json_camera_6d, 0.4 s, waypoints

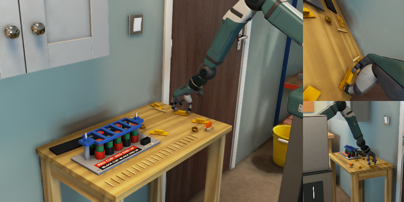R 137 40 1610, 6 85 53, -92 -15 35, 29, tips 16 17 124, 15 77 125, 6 44 74. Base. Camera 628, 2 -93 -35
{"arm": {"position": [0.137, 0.040, 1.610], "rotation": [-0.380, 0.512, -0.770, -0.923, -0.152, 0.354], "gripper": 0.029, "thumb": [0.016, 0.017, 0.124], "index": [0.015, 0.077, 0.125], "middle": [0.006, 0.044, 0.074]}, "base": [0.000, 0.000, 0.000]}

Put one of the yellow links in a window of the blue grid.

{"arm": {"position": [0.136, 0.044, 1.611], "rotation": [-0.376, 0.509, -0.774, -0.925, -0.152, 0.349], "gripper": 0.019, "thumb": [0.015, 0.023, 0.124], "index": [0.015, 0.070, 0.125], "middle": [0.006, 0.044, 0.073]}, "base": [0.000, 0.000, 0.000]}
